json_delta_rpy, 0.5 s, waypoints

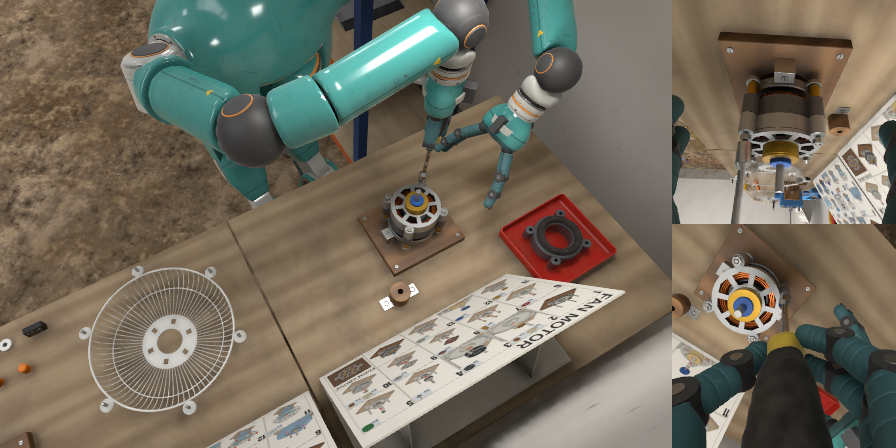R 476 45 254, 0 1 -100, -46 89 1, 15, tips 0 -17 145, 12 15 146, -12 16 146. L 527 108 134, -13 -56 -82, 97 -24 1, 126, tips 0 75 146, 12 -74 147, -12 -74 147. Base. Camera 762 -419 930, -36 30 -88, 68 73 -3

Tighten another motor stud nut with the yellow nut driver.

{"right": {"position": {"x": -2.9, "y": 2.0, "z": -0.3}, "rotation": {"roll": -0.2, "pitch": -0.2, "yaw": 68.2}, "grip": 0.00, "thumb": {"thumb_x": 0.0, "thumb_y": 19.9, "thumb_z": -8.9}, "index": {"index_x": 0.0, "index_y": -16.0, "index_z": -7.0}, "middle": {"middle_x": 0.0, "middle_y": -14.1, "middle_z": -5.9}}, "left": {"position": {"x": -0.1, "y": 0.0, "z": 0.0}, "thumb": {"thumb_x": 0.0, "thumb_y": 0.7, "thumb_z": 0.1}, "index": {"index_x": 0.0, "index_y": 1.0, "index_z": -0.3}, "middle": {"middle_x": 0.0, "middle_y": 0.9, "middle_z": -0.4}}, "base": {"forward": 0.0, "left": -0.1, "turn_left": 0.0}}
